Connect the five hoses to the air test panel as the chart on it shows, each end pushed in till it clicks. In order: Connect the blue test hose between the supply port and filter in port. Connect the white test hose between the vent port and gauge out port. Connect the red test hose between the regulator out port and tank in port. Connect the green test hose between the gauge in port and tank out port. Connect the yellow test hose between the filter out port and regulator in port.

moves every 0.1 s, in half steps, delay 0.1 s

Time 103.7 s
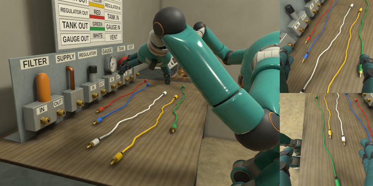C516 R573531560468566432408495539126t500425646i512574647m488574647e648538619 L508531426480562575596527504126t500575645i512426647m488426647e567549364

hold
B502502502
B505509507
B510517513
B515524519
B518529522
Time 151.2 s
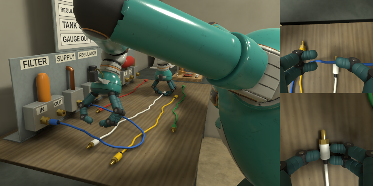C516 R537580540509597520591500459014t500481629i512514630m488511629e596498555 L475560393480588456409500542030t500524630i512477631m488477631e489490346

Rt500521487i500485491m500487492
R499502501t500520486i500484490m500484490
R499490499t500520487i500483491m500483491
R497472497
R497454494t500517489i500485492m500485492
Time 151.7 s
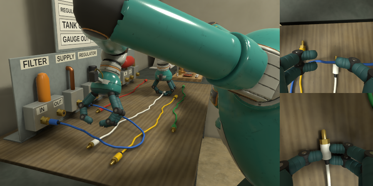C516 R536578540509597521591500459009t500486628i512513630m488510630e597498555 L475560393480588456409500542030t500524630i512477631m488477631e489490346

R499440490t500515491i500486493m500486493
R499432484506500497500
R498426477513500493500e482472492
R497426467516500491500
R496432460516502491500
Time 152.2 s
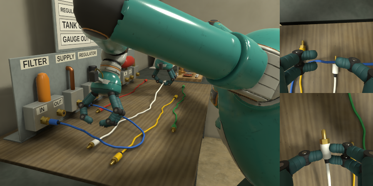C516 R536562537511596525591501459008t500486629i512512630m488510631e596494554 L475560393480588456409500542030t500524630i512477631m488477631e489490346

R492446453519502491500t500518488i500484491m500485491
R487460447520500490500t500518489
R485474448516500491500t500516490i500486492m500486492
R488486457513500493500
R494494476
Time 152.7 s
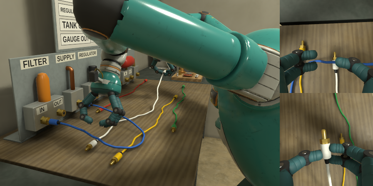C516 R534549525519589541591500458008t500486629i512512631m488510631e580485548 L475560393480588456409500542030t500524630i512477631m488477631e489490346

Re492488491
hold
hold
hold
B500498500
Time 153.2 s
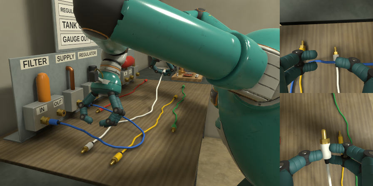C516 R533548522520587544591500459008t500486629i512512631m488510631e576482546 L475560393480588456409500542030t500524630i512477631m488477631e489490346

B500494500
B500490500
R500500503 B500486500
B500482500
B500478500
